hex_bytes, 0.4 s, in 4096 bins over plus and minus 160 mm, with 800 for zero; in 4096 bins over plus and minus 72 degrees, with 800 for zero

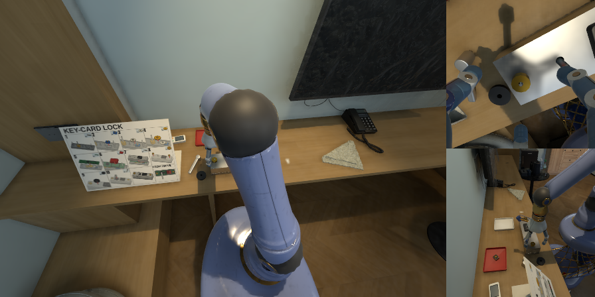R -41 582 436, 0 100 1, 63 1 -78, 93, tips 0 -56 152, 46 26 152, -46 27 152. Camera 701, 0 78 63, 100 0 0

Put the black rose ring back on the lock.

8008008008008008000008007887DB8698407E37A88307E5
